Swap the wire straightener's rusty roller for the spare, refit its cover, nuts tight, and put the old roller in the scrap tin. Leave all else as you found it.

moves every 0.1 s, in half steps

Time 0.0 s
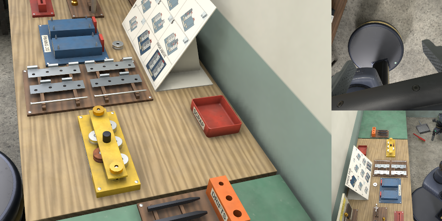C540 R375626399500600500459500409110e339540470

hold
B501498503
B503494512
B507488524
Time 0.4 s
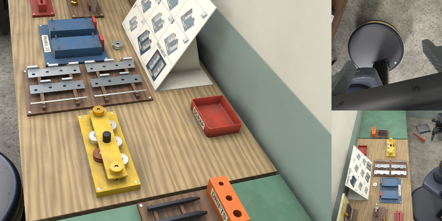C540 R377626399500600500461500408110e339540469

B510482535
B513477546
B516473555
B519469562
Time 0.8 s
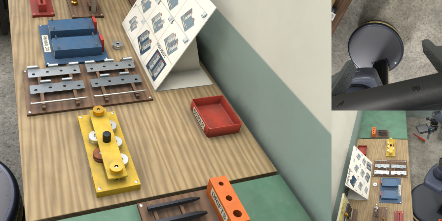C540 R391626396500600500475500403110e342540460

B521466569
B523463575
B523462577
B524462577
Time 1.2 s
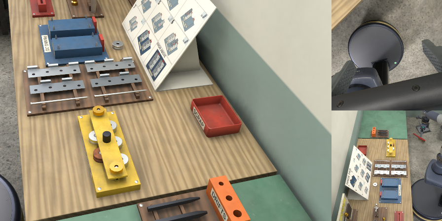C540 R412626395500600500498500400110e350540447

B523464574
B521466571
B520467568
B518470560
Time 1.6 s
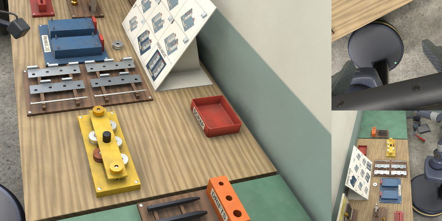C540 R432626399500600500519500402110e360540436

B516474552
B512480541
B508485531
B505490520
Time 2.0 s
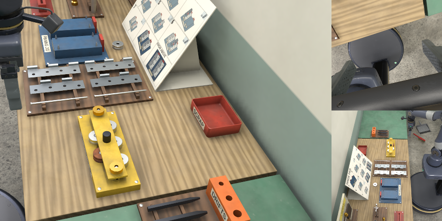C540 R442626403500600500530500405110e367540431

hold
hold
hold
hold
hold
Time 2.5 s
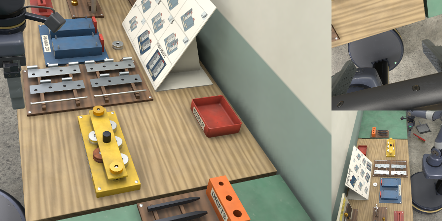C540 R443626403500600500531500405110e368540431

R516500511500492500500
R537502526500484500500
R556506541500482500500
R570508551500482500500
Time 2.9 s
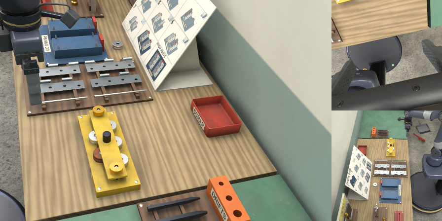C540 R450627408500600500540500408110e373540430

R575512554500482500500
R574514552500482500500
R560514542500482498500
R542512531502484498500
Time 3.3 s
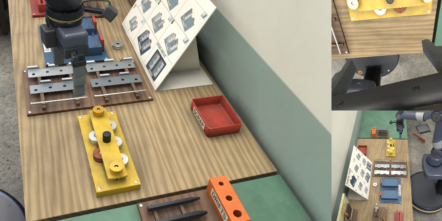C540 R465630419500600499552500415110e386543430

R519506515502490500500
hold
hold
hold
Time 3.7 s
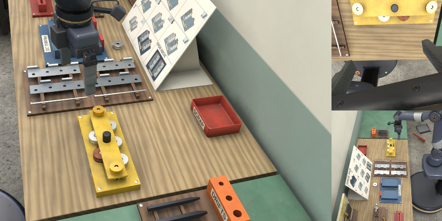C540 R468631421500600500556500417110e389544430

hold
hold
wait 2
R503506493500544500460
R510514488500590498460
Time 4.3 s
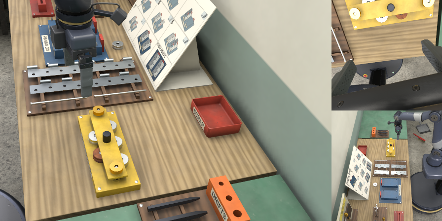C540 R469632421500600500535500406104e389544430

R515522483500606500460
R519528480500604500460
R524536475500606500460
R527538471500604500461
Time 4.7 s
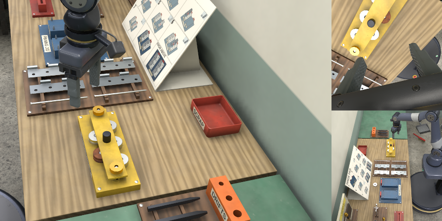C540 R473639416500600500456500410068e396546428

R529542468500604498500
R527544471500604498500
R529542468500604500500
R529542468500606500500
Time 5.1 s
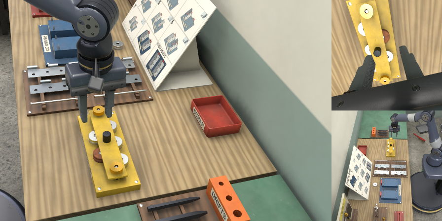C540 R480648409500600501405500469042e405551424

R529544468498606498500
R527542471498604498500
R529544470500606500500
R529544468500606500500
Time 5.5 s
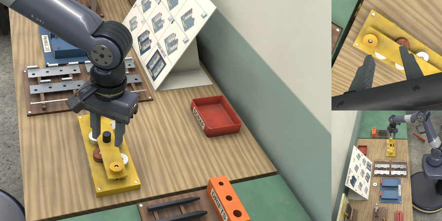C540 R487658402499600500411499546042e414558420

R525544471500606498500
R522542476500606498500
R515538483500606498500
R508536490498600500500
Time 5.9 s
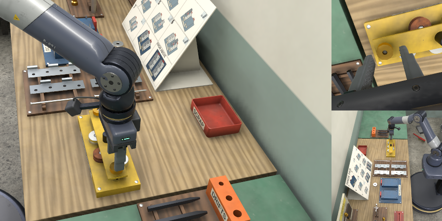C540 R491667398500600500472500596042e421564416

R503536495498566500500
R500534500500530498500
R498522500500510498500
hold
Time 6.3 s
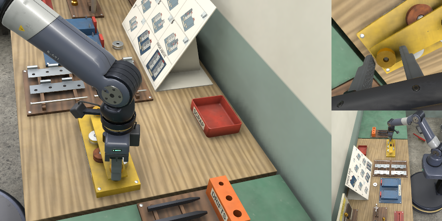C540 R492673397500600500494500600042e424567416

R498498500500500500500
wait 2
R498498498
R498498498500500500460
R498500498500500500460
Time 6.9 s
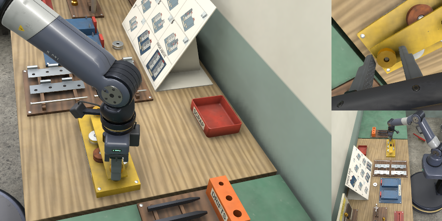C540 R492673397500600500494500600036e424567416

R498500498500500500464
hold
R498500500500492500500
R498498500500452500500
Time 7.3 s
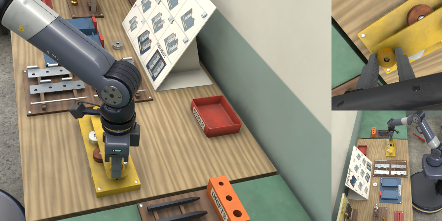C540 R492673397500600500492500600028e424567415

R498498500500408500500
R498498500500388500500
R498498500500386500500
R498498500500386500500
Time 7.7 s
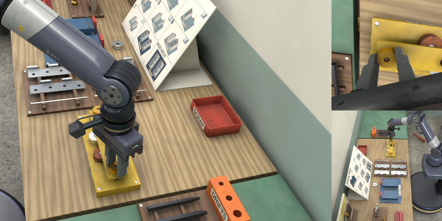C540 R492673397500600500425500566028e424567415

R498498500500382500500
R498498500500384500500
R498498500500384502500
R498498500500384502500
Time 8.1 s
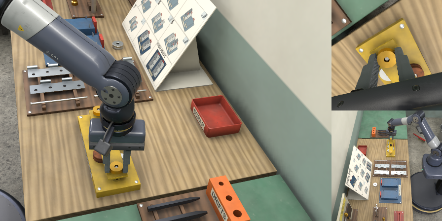C540 R492673397500600500402500482028e424567415

R498498500500386500500
R498498500500384500500
R498498500500384500500
R498498500500386500500
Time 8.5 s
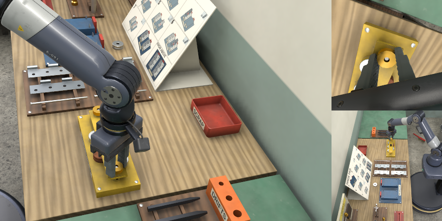C540 R492673397500600500451501413028e424567415

R498498500498384500500
R498498500498382500500
R498498500498384500500
R498498498498384500500
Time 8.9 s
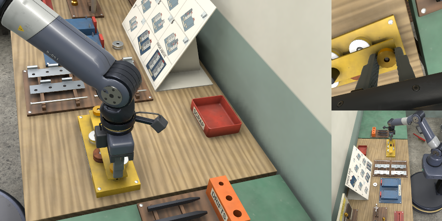C540 R492673397500600500536500407028e424567415

R498498498498384500500
R498498498498386500500
R498498498498384500500
R498498498500382500500
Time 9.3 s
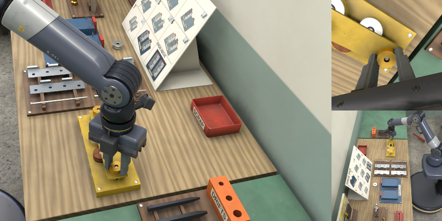C540 R492673397500600500595500469028e424567415

R498498498500384500500
R498498498500384500500
R498498498500386500500
R498498498500382500500
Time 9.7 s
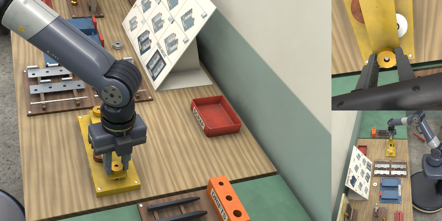C540 R492673397500600500585500553028e424567415

R498498498500390500510
R498498500500434500509
R500498500500478500500
hold
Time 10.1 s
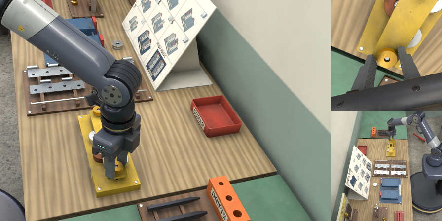C540 R492673397500600500546500589037e424567415

R498500500500510500500
R498500500500552500500
R498498500500594498500
R498498500500614498500
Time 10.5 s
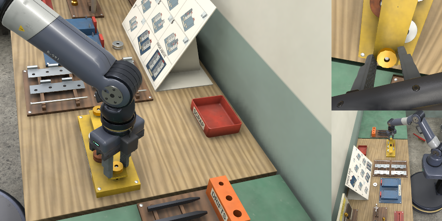C540 R492673397500600500575500566037e424567415

R498498500500620500500
R498500500500618500500
R498500500500618500500
R498498500500616500500
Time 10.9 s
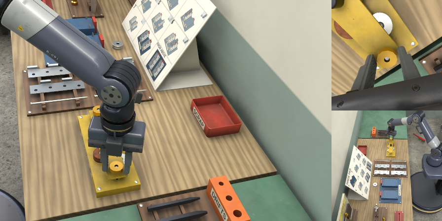C540 R492673397500600500598500482037e424567415

R500498500500618500500
R500498500500618500500
R498498500500620500500
R498498500500618500500
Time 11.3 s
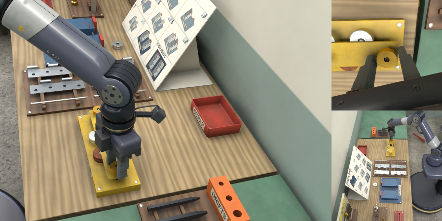C540 R492673397500600500546500411037e424567415

R498500500500616500500
R498500498500618500500
R498498498500616500500
R500498500500618498500
